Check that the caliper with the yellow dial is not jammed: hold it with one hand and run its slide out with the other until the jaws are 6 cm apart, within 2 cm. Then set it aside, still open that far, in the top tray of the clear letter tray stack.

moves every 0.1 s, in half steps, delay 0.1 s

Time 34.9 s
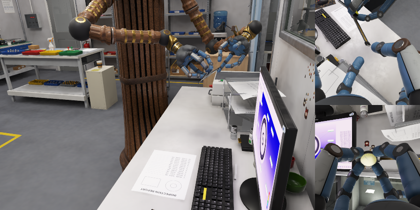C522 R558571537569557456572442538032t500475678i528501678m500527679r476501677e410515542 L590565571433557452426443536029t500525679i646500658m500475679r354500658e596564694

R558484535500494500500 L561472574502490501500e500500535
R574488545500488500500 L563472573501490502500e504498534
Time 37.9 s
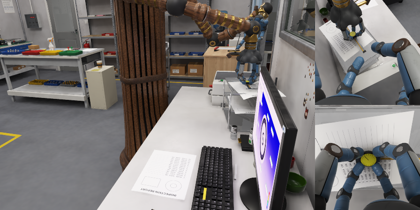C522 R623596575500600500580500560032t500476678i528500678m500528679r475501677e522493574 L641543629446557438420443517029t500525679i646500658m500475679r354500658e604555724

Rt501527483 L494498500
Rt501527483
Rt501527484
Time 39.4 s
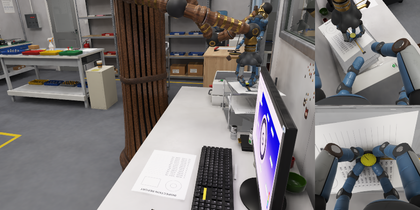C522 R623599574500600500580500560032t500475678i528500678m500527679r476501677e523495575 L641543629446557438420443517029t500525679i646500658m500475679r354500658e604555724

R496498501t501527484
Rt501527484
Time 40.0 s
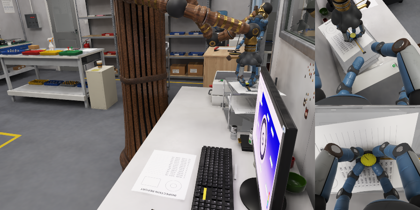C522 R623599574500600500580500560032t500475679i528500678m500527679r476501677e523495575 L641543629446557438420443517029t500525679i646500658m500475679r354500658e604555724

Rt501522487i467501480m501466479r527500484
Rt500509496i487500494m500486494r511500495
Rt500499500i501500500m500501500r500500501
Rt500499500r499500500
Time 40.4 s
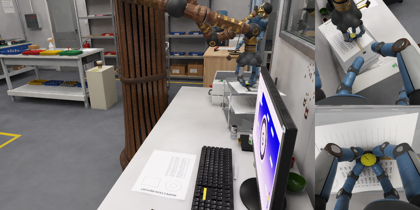C522 R623599574500600500580500560034t500474679i529500679m500528679r475501678e523495575 L641543629446557438420443517029t500525679i646500658m500475679r354500658e604555724

Rt500499500i501500500m500501500r498500500
R494500502t500498499i501500499m500501499r498500499
Rt500494499i504500499m500504499r495500500
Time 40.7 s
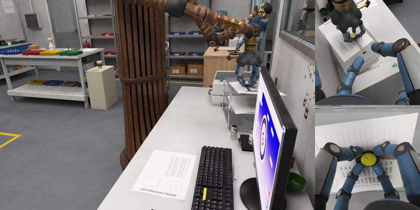C522 R623599574500600500580500560038t500473679i530500679m500530679r473501678e523495575 L641543629446557438420443517029t500525679i646500658m500475679r354500658e604555724

Rt500488499i511500499m500511499r487500500
Rt500490500i509500500m500510500r485499501
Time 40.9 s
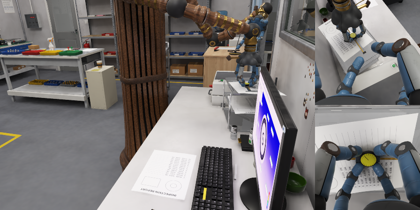C522 R623599575500600500580500560043t500469678i532500678m500532678r472501677e523495575 L641543629446557438420443517029t500525679i646500658m500475679r354500658e604555724

Ri505500501m500506501r485499502
Rm500501501r489499502
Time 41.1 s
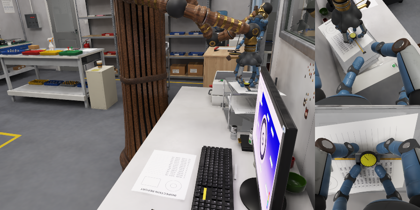C522 R622599575500600500580500560058t500462678i539500678m500539678r463500677e523495575 L641543629446557438420443517029t500525679i646500658m500475679r354500658e604555724

R496490501m500499500r492500502
R496478499
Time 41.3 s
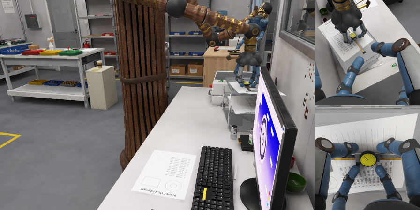C522 R622599575500600500580500560059t500461678i539500679m500540679r458500678e523495575 L641543629446557438420443517029t500525679i646500658m500475679r354500658e604555724

R492456502499500496500r502500501
R489436505498500492500r506500500
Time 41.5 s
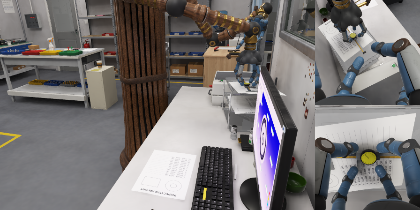C522 R622596574500600500580500560058t500461678i539500679m500539679r454500679e522494574 L641544629446557438420443517029t500525679i646500658m500475679r354500658e604555724

R486438502495500485500e463462446
R482450503493500475500r504500499e452466437
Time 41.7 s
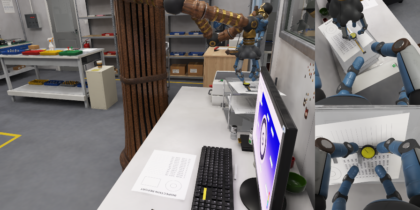C522 R621587575507600497580496560058t500461678i539500679m500539679r459500679e516488564 L641543629446557438420443518029t500525679i646500658m500475679r354500658e604555724

R479458506491500471500e446470439
R478462509491500469500e442476444
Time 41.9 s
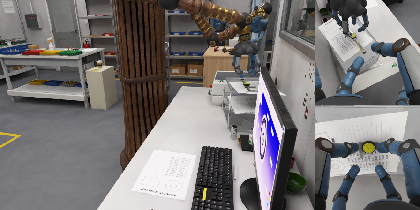C522 R620584575515599494580491560058t500461678i539500679m500539679r460500679e512486560 L641543629446557438420443518029t500525679i646500658m500475679r354500658e604555724

R478464509491498469500r501500500
R476468509489498470500
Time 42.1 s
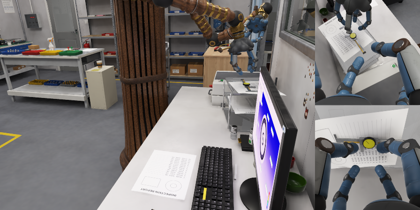C522 R618580576527596490578484560058t500461678i539500679m500539679r460500679e505482553 L641543629446557438420443517029t500525679i646500658m500475679r354500658e604555724

R474470510491500469500
R470472511491500469500
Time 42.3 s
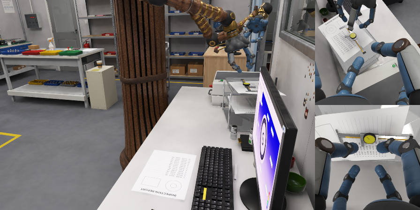C522 R616576577538591486575478562058t500461678i539500679m500539679r461500679e499480548 L641543629446557438420443517029t500525679i646500658m500475679r354500658e604555724

R467474510491500469500
R468476512490500467500e446520474
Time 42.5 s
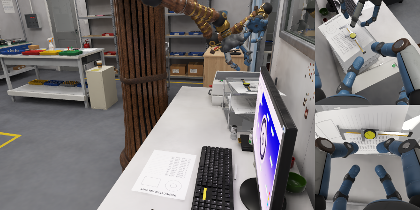C522 R614573577549586483572471563058t500461678i539500679m500539679r461500679e492481544 L641543629446557438420443518029t500525679i646500658m500475679r354500658e604555724

R464478513490500472500
R462480513491500476500
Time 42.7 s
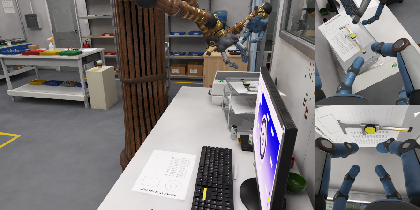C522 R610570579559578480569465564058t500461678i539500679m500539679r461500679e486483541 L641543629446557438420443518029t500525679i646500658m500475679r354500658e604555724

R468484512495500483500
R473488508497500490500
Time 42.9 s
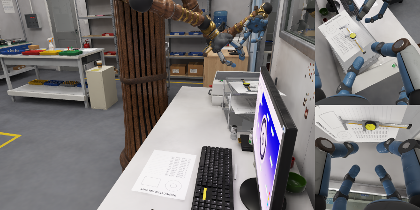C522 R607567580565573478565461565058t500461678i539500679m500539679r461500679e480486539 L641543629446557438420443517029t500525679i646500658m500475679r354500658e604555724

R483494505
hold
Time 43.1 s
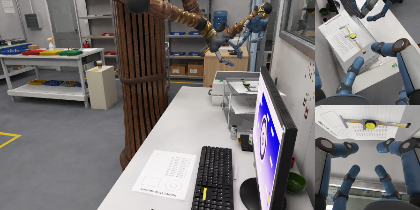C522 R605566580567571477564460565058t500461678i539500679m500539679r461500679e477488538 L641543629446557438420443517029t500525679i646500658m500475679r354500658e604555724

R498500501
hold
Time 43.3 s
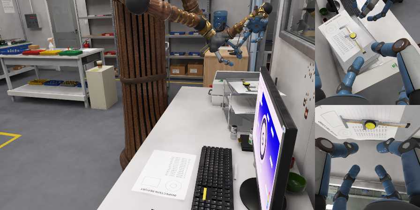C522 R604566581567571477564460565058t500461678i539500679m500539679r461500679e476488538 L641543629446557438420443517029t500525679i646500658m500475679r354500658e604555724

hold
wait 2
R496500499
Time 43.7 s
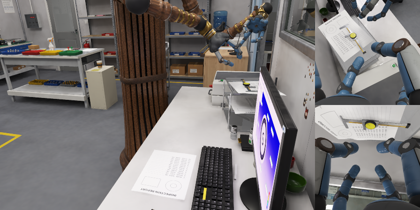C522 R605567581567571477564460565058t500461678i539500679m500539679r461500679e476488538 L641543629446557438420443517029t500525679i646500658m500475679r354500658e604555724

hold
hold
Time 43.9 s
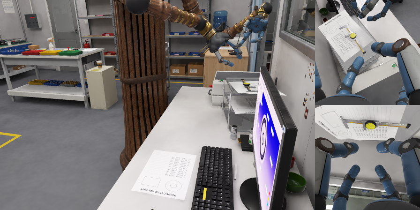C522 R604567580567571477565460565058t500461678i539500679m500539679r461500679e476488538 L641543629446557438420443517029t500525679i646500658m500475679r354500658e604555724

hold
hold
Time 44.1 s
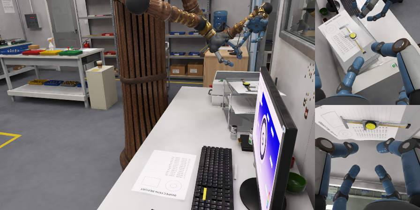C522 R604567580567571477564460565058t500461678i539500679m500539679r461500679e476488538 L641543629446557438420443517029t500525679i646500658m500475679r354500658e604555724

hold
hold
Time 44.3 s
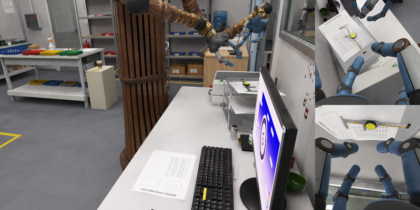C522 R604567580567571477565460565058t500461678i539500679m500539679r461500679e476488538 L641543629446557438420443517029t500525679i646500658m500475679r354500658e604555724

hold
hold
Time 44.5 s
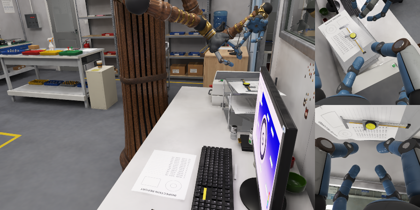C522 R604567580567571477565460565058t500461678i539500679m500539679r461500679e476488538 L641543629446557438420443517029t500525679i646500658m500475679r354500658e604555724

hold
hold
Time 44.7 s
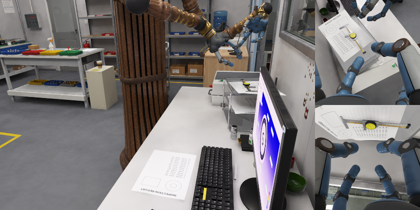C522 R604567580567571477564460565058t500461678i539500679m500539679r461500679e476488538 L641543629446557438420443517029t500525679i646500658m500475679r354500658e604555724

done
